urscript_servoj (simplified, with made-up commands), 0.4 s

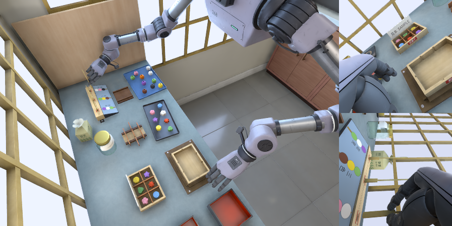R joints 20 27 64 103 -45 -136, 649 -366 903, 86 -1 -51, 23 91 36, 0, tips 14 36 124, 21 54 126, 5 45 62, -12 42 56, -28 40 51. L joints -47 55 127 8 -40 49, 307 399 907, 0 0 -100, -100 0 0, 96, tips 15 12 123, 26 -105 124, 5 -106 125, -16 -106 122, -40 -102 103. Torso joints 540. Base. Camera 598 536 1654, -26 -53 -81, -88 47 -2
right: servoj([0.3495, 0.4697, 1.1157, 1.7974, -0.7843, -2.3789])
right: rq_move(255)
right: set_thumb([0.014, 0.036, 0.124])
right: set_index([0.021, 0.054, 0.126])
right: set_middle([0.005, 0.045, 0.062])
right: set_ring([-0.012, 0.042, 0.056])
right: set_little([-0.028, 0.040, 0.051])
left: servoj([-0.8188, 0.9575, 2.2116, 0.1330, -0.7062, 0.8532])
left: rq_move(0)
left: set_thumb([0.015, 0.012, 0.123])
left: set_index([0.026, -0.105, 0.124])
left: set_middle([0.005, -0.106, 0.125])
left: set_ring([-0.016, -0.106, 0.122])
left: set_little([-0.040, -0.102, 0.103])
set_torso([0.540])
set_base([0.000, 0.000, 0.0000])

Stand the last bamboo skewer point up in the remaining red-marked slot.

right: servoj([0.4324, 0.4528, 0.9902, 1.8103, -0.8324, -2.4654])
right: set_thumb([0.018, 0.047, 0.121])
right: set_index([0.020, 0.044, 0.121])
right: set_ring([-0.012, 0.043, 0.056])
right: set_little([-0.027, 0.040, 0.051])
left: servoj([-0.8197, 0.9604, 2.2113, 0.1331, -0.7055, 0.8560])
